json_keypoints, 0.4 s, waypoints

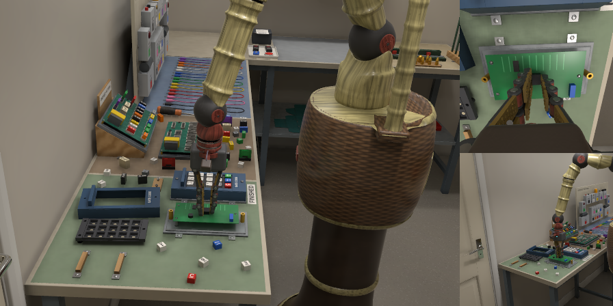R 442 298 58, 0 0 -100, -99 -11 0, 15. Base. Camera 284 1449 797, 8 -89 -44, -99 -11 5
{"arm": {"points": [442.2, 297.6, 177.7, 460.0, 299.6, 57.8, 424.9, 295.6, 57.7]}, "base": [0.0, 0.0, 0.000]}

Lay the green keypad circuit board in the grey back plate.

{"arm": {"points": [441.3, 297.7, 171.1, 455.0, 299.3, 51.2, 428.6, 296.3, 51.0]}, "base": [0.0, -0.1, 0.000]}
